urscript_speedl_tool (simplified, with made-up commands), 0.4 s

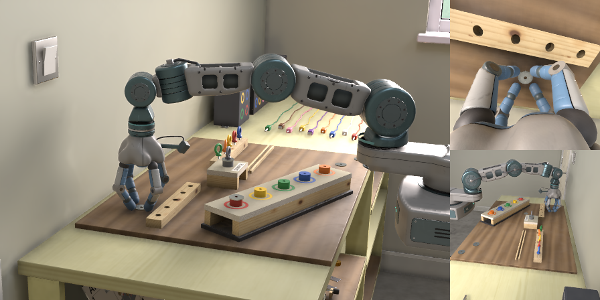R -177 584 1571, 0 100 0, -77 0 -64, 34, tips 0 -27 157, 27 0 157, 0 27 157, -26 0 158. Base. Camera 614, 1 28 96, 100 -3 0

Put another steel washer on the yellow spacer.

speedl(in_tool([0.000, 0.000, 0.000, 0.00, 0.00, 0.00]), a=5)
rq_move(218)
set_thumb([0.000, 0.018, -0.001])
set_index([-0.013, 0.000, 0.001])
set_middle([0.000, -0.017, 0.001])
set_ring([0.019, 0.000, 0.000])
set_base([0.000, 0.000, 0.000])
